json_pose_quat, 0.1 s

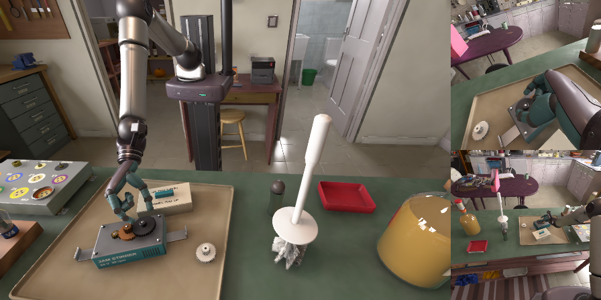R 746 110 121, 34 66 -66, 89 -45 1, 21, tips 15 22 124, 15 72 125, 6 44 74, -10 40 66, -22 39 60. Base. Camera 1028 398 536, -80 -19 -57, -22 97 -2
{"arm": {"position": [0.746, 0.110, 0.121], "rotation": [0.210, -0.775, -0.481, -0.352], "gripper": 0.021, "thumb": [0.015, 0.022, 0.124], "index": [0.015, 0.072, 0.125], "middle": [0.006, 0.044, 0.074], "ring": [-0.010, 0.040, 0.066], "little": [-0.022, 0.039, 0.060]}, "base": [0.000, 0.000, 0.000]}

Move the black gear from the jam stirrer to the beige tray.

{"arm": {"position": [0.750, 0.111, 0.110], "rotation": [0.212, -0.782, -0.459, -0.366], "gripper": 0.022, "thumb": [0.015, 0.021, 0.124], "middle": [0.006, 0.044, 0.075], "little": [-0.021, 0.039, 0.060]}}
